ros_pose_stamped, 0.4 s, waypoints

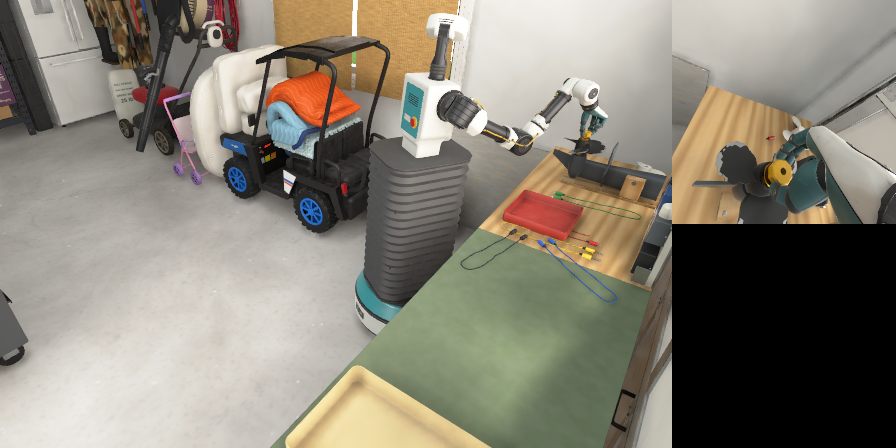R 648 -224 1049, 0 0 -100, 100 9 0, 30, tips 15 25 124, 24 70 125, 7 70 125, -9 40 58, -21 40 53. Base. Camera -982 -1558 1784, 29 78 -55, 94 -34 0
pose: {position: {x: 0.6479, y: -0.2236, z: 1.0492}, orientation: {x: 0.675, y: 0.737, z: -0.002, w: 0.001}}
gripper: {position: 0.0304}
thumb: {thumb_x: 0.0154, thumb_y: 0.0245, thumb_z: 0.1243}
index: {index_x: 0.0237, index_y: 0.0695, index_z: 0.1252}
middle: {middle_x: 0.0065, middle_y: 0.0702, middle_z: 0.1248}
ring: {ring_x: -0.0094, ring_y: 0.0404, ring_z: 0.0583}
little: {little_x: -0.0211, little_y: 0.0403, little_z: 0.0527}
base: {forward: 0.0000, left: 0.0000, turn_left: 0.000}

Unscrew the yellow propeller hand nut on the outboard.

pose: {position: {x: 0.6487, y: -0.2239, z: 1.0493}, orientation: {x: 0.279, y: 0.960, z: 0.001, w: 0.001}}
gripper: {position: 0.0151}
thumb: {thumb_x: 0.0170, thumb_y: 0.0516, thumb_z: 0.1158}
index: {index_x: 0.0223, index_y: 0.0574, index_z: 0.1219}
middle: {middle_x: 0.0060, middle_y: 0.0585, middle_z: 0.1207}
ring: {ring_x: -0.0100, ring_y: 0.0410, ring_z: 0.0571}
little: {little_x: -0.0209, little_y: 0.0409, little_z: 0.0513}
base: {forward: 0.0002, left: 0.0000, turn_left: 0.001}
